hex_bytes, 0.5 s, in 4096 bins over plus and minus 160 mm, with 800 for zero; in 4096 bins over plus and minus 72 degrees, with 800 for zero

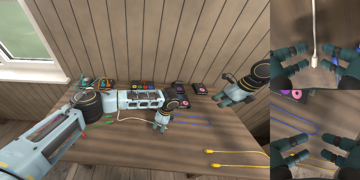R 410 382 314, -5 98 17, 96 1 27, 22, tips 19 -19 109, 19 20 109, -19 19 109, -19 -19 109. L 130 522 281, -4 100 2, 41 0 91, 22, tips 19 19 109, 19 -19 109, -19 -19 109, -19 19 110. Base. Camera 529, 0 68 74, 100 0 0

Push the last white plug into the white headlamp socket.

800800800800800800CC28008008008008008008008008008008008007F37FE8B27FD7F4825CE0800800800800800800800800800800800800800800800
